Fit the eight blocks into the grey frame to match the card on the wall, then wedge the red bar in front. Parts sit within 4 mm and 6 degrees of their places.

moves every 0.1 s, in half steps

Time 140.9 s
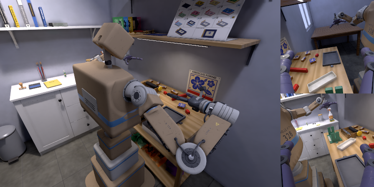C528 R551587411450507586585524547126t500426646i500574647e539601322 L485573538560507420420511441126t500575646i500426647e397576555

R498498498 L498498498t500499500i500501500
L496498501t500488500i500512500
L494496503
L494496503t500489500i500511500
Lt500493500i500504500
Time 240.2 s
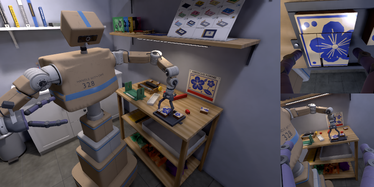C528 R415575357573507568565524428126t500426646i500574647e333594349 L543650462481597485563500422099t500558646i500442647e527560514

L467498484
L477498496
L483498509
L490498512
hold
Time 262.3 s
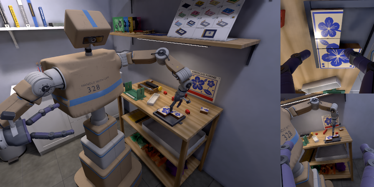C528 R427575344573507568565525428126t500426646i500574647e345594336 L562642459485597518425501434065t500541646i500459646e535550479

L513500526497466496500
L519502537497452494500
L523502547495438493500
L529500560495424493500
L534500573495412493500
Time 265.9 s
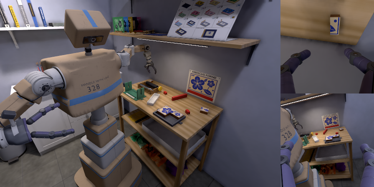C528 R427574344573507568565524428126t500426646i500574647e346594336 L532627620528594518426509567065t500541646i500459646e472554574

L481490516508504511500
L493494505
hold
hold
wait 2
L499496496
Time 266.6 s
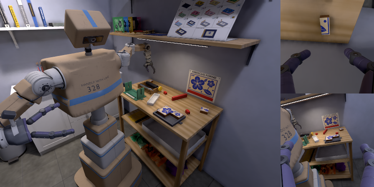C528 R427574344573507568565524428126t500426646i500574647e345594336 L528625623522595522428500569065t500541646i500459646e473552573

hold
hold
hold
L500518498t500488500i500512500
L499540496
L501552496t500488500i500512500
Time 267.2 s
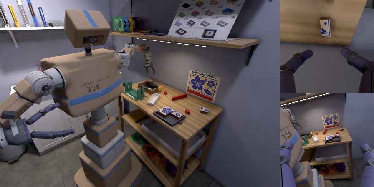C528 R427574344573507568565524428126t500426646i500574647e346594336 L528630622522595522428500569050t500533646i500467647e473555574

L501554496500498500500t500496499i500507499
L499554496t500485496i500522493
L499552496500498500500t500495499i500508498
L499550496500498500500t500485496i500520493
L499546496t500507503i500490504
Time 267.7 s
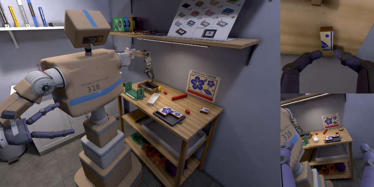C528 R427574344573507568565524428126t500426646i500574647e346594336 L528645621521595522427500568020t500520644i500484643e474562574

L500540498
L500530500t500510503
L500516498
L498504498
hold
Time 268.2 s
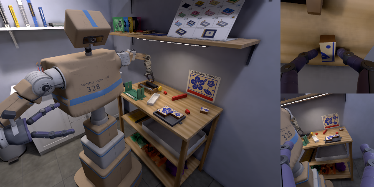C528 R427574344573507568565524428126t500426646i500574647e346594336 L529652621521595522427500568037t500527646i500474647e475566573

hold
Lt500495500i500505500
hold
Lt500495500i500506500
Lt500495500i500506500
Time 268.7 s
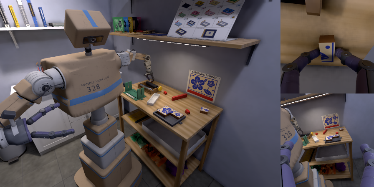C528 R427574344573507568565524428126t500426646i500574647e345594336 L528652621521595522427500568028t500523646i500478647e475566573

Lt500495500i500505500
Lt500499500i500501500
Lt500488495i500519492
Lt500476488i500536480
L500492500t500467482i500546470
L500472498500506500500t500469483
L499448494500516500500t500469483
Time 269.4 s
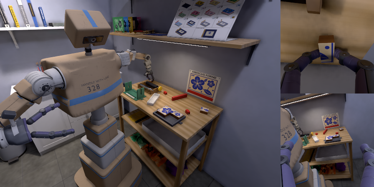C528 R427574345573507568565524428126t500426646i500574647e345594336 L529650621521595522428500569020t500518645i500481646e474565573

L499432484500526500500
L503430471500534500500
L506438454500538500500
L507448440500540500500
L510462431500538500500
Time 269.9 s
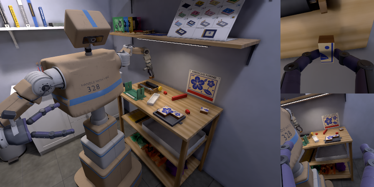C528 R427574344573507568565524428126t500426646i500574647e346594336 L530634611527595515452499587020t500518645i500481646e467555574

L513472424500540500500
L514480420498540498500e482500499
L512488423498538500500
L514494420498538500500
L512496421498540500500
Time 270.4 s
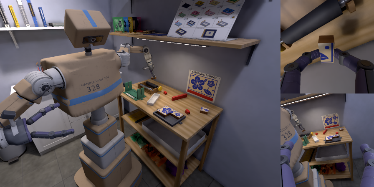C528 R427574344573507568565524428126t500426646i500574647e345594336 L533630593530595507481499598020t500518645i500481646e462554574

L514496420498540498500
L514498420498538500500
L512498423498538500500
L512498423500540500500
L514498420500540500500
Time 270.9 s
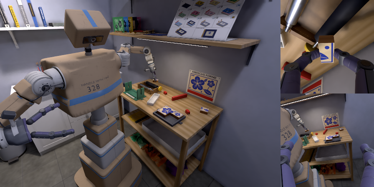C528 R427574344573507568565524428126t500426646i500574647e345594336 L537629570530595494521499598020t500518645i500481646e464553574

L514498420498538500500
L514498422498538500500e529508501
L514498422498538500500
L514498420498540500500
L513498426500538500500
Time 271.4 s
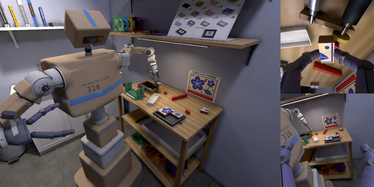C528 R427574344573507568565524428126t500426646i500574647e346594336 L541630548526595484554500584020t500518645i500481646e472554574

L508498454500522498500
hold
L498498500498502500500
hold
hold
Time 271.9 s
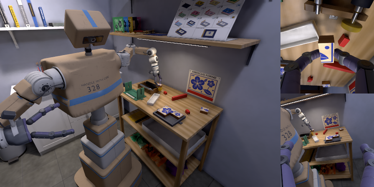C528 R427574344573507568565524428126t500426646i500574647e346594336 L542630542524595481563500578020t500518645i500481646e476554573

L498496500
hold
L501498484500508500500
L507498452500522500500
L513498428500534500500
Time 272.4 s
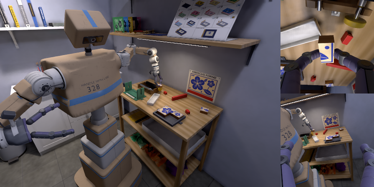C528 R427574344573507568565524428126t500426646i500574647e345594336 L542629538523595479568500574020t500518645i500481646e479554573

L514498420500540500500
L514498420500540500500
L514498422500538500500
L514498420498538500500
L514496420498538498500
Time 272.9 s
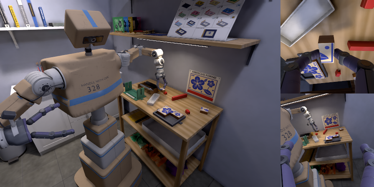C528 R427575344573507568565524428126t500426646i500574647e346594336 L546630516513595473589500545020t500518645i500481646e496555568

L512496423500538498500
L512498423500538500500
L514498422498538500500
L514498420498538500500
L514496420500540498500
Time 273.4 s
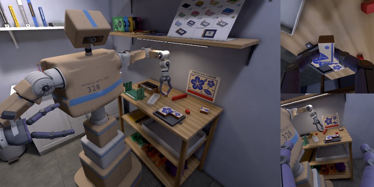C528 R427575344573507568564524428126t500426646i500574647e345594336 L550630497504595469599500515020t500518645i500481646e514559556

L514496420500540498500
L514498420500538500500e564506429
L514498420500538500500e559496424
L514496420500538498500e555484423
L512498421500538498500e546478418
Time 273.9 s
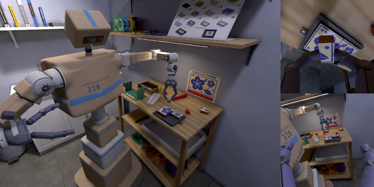C528 R427575344573507568564525428126t500426646i500574647e345594336 L553630475493595470598500478020t500518645i500481646e529559537

L514500422500538498500e539474412
L514502422500538500500e537476404
L514506420500538500500e529472395
L514512420500538498500
L513522426500538498500
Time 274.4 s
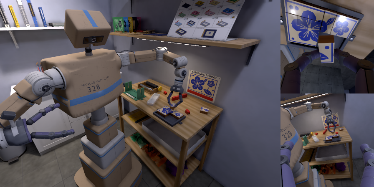C528 R427575344573507568564525428126t500426646i500574647e345594336 L557632452482595475582500443020t500518645i500481646e538553511

L510532433498536500500
L509540450498534498500
L507542470500528498500
L502532489500518498500
L500512498
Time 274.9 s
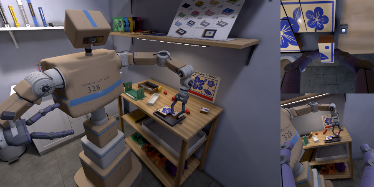C528 R427575344573507568565525428126t500426646i500574647e345594336 L559642440476595481563500422020t500518645i500481646e538557489

hold
hold
hold
hold
L499498504
L497500507
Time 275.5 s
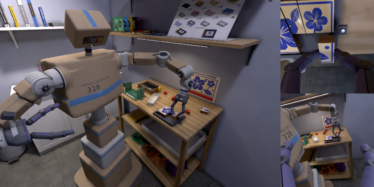C528 R427575344573507568565525428126t500426646i500574647e345594336 L559642440476595481563500422020t500518645i500481646e538557489

hold
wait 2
L498498502
L496502501500502500500
L494506499
L496508499
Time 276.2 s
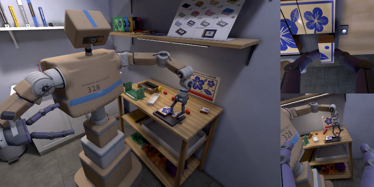C528 R427575344573507568565524428126t500426646i500574647e345594336 L559643440476595481562500422020t500518645i500481646e538557489

L498508500
L498508502
L499508504
L501508506
L501508506
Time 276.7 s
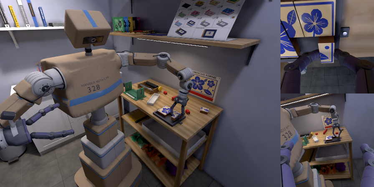C528 R427575344573507568565524428126t500426646i500574647e345594336 L559646440476595481562500422020t500518645i500481646e538559489

L501510504
L501510504
L500508502
L502508500
L502508502
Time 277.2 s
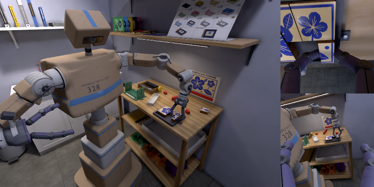C528 R427575344573507568565525428126t500426646i500574647e345594336 L560649439476595481562500422020t500518645i500481646e538561487

L500508502
L501508504
hold
L498498502
hold
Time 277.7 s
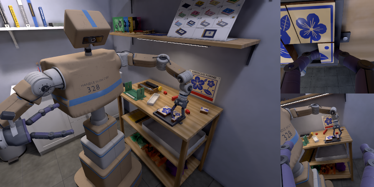C528 R427575344573507568565524428126t500426646i500574647e345594336 L560650439476595481562500422020t500518645i500481646e537562486

L500498502
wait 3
L501498504t500479490i500535482
L501496504t500494498i500511497
Lt500501500i500499500
L501490504500500500500t500503500i500497500
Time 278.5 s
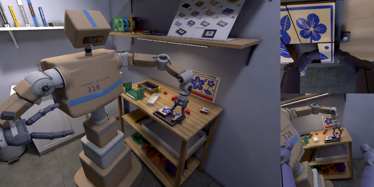C528 R427575344573507568565525428126t500426646i500574647e345594336 L560650439476595481562500422022t500519645i500480646e537562486

L501472504502500498500t500505500i500495500
L501454506505500495500t500520500i500482499
L512446520510500488500t500524501i500477500
L527448538516498479500t500518501i500482500
L542464553522496474500
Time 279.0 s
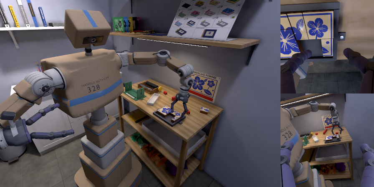C528 R427575344573507568565524428126t500426646i500574647e345594336 L564640443485598488563500422067t500542646i500459647e538554489

L548482560522496476500
L550492562522498476500
L550496560522498476500
L542498549518498478500
L529498533511498484500
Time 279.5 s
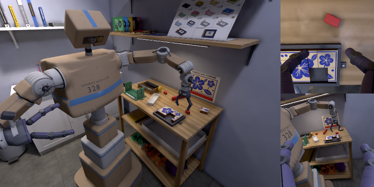C528 R427575344573507568565524428126t500426646i500574647e345594336 L577638458507600506565501424071t500544646i500456647e538550491

L514498520506500491500
hold
hold
hold
hold
L498498502
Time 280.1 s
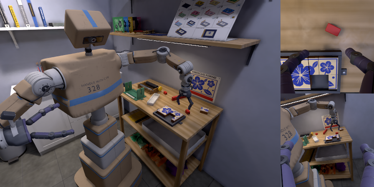C528 R427575344573507568565524428126t500426646i500574647e345594336 L579638460511599509565500424071t500544646i500456647e538550491

B504498502
B510494506
B517490510
B523486513
B530483517
